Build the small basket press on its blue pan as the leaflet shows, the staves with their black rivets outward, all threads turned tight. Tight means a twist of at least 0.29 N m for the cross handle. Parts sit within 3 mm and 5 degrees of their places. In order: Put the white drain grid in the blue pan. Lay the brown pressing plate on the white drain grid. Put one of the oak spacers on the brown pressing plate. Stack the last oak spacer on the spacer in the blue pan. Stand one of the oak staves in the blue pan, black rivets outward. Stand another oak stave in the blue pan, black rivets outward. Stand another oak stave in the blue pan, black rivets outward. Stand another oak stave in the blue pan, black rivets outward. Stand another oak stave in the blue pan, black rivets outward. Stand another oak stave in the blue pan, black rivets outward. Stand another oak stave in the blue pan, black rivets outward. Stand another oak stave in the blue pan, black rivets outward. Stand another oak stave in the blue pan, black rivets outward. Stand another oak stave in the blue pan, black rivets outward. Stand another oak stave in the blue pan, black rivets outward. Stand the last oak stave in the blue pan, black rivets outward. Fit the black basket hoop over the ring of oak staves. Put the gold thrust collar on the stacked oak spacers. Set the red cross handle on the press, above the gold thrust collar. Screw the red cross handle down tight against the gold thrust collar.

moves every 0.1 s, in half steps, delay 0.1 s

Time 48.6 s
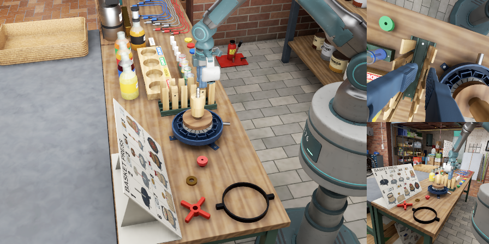C541 R516731574500600500520500402022e572597540

R502512500
hold
hold
R502492498
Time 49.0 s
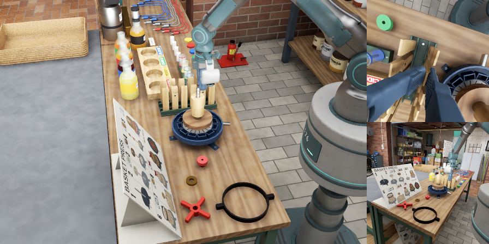C541 R516734575501600500520500402007e571599541

R502470498
R503442496
R507414485502502502500
R510398471500504500500
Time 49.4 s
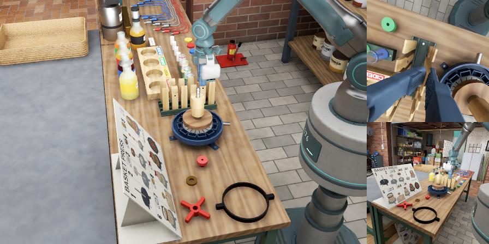C541 R516726575500600500519500402006e573596539

R511390455500506500500
R511390443498508500500
R512396433498510500500
R512402425498512498500
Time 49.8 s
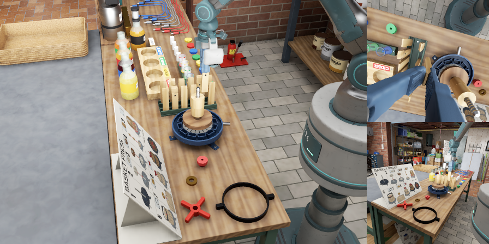C541 R518704565499600500514500401006e583582530

R510412415498514498500
R510424402498514500500
R504442392498516500500
R500460384496520500500
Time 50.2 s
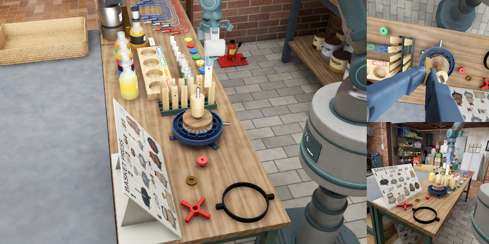C541 R520687547499600500505500400006e593571518

R488484381496524500500
R476502386496526500500
R463520408496526500500
R453538434496526500500
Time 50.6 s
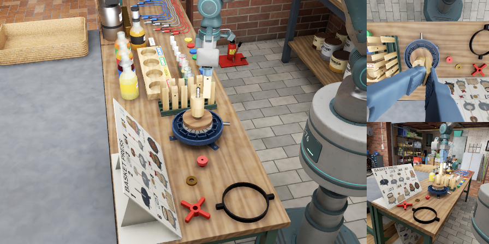C541 R516685524500600499487499401006e595568508

R452564461496524501500
R457590476498522500500
R466608488499516502500
R478612496499508502500
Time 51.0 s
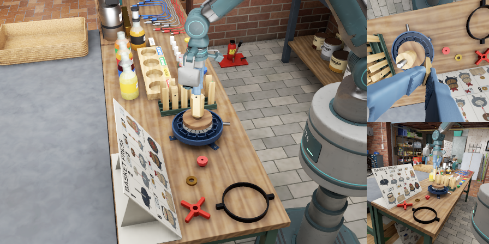C541 R507697517500600498472498404006e583575506

R491596499499504502500
R498572501
R502540499
hold
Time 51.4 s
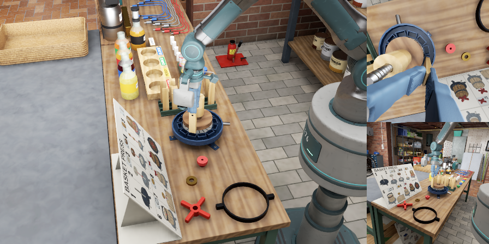C541 R504718516499600497468497405006e571585508

hold
hold
R502500499
R500504500
